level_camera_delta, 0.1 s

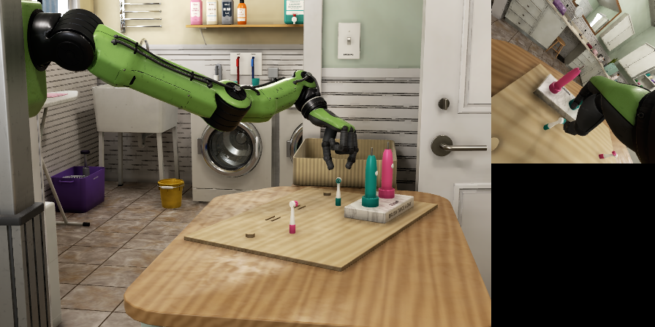R 224 321 1637, -1 96 -29, 81 -16 -56, 19, tips 15 22 124, 15 69 125, 6 43 74, -10 40 66. Base. Camera 1292, 0 19 98, 100 1 0

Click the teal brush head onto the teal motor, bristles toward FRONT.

R499509496500503499496t500504499i500497499m500501499r500500500
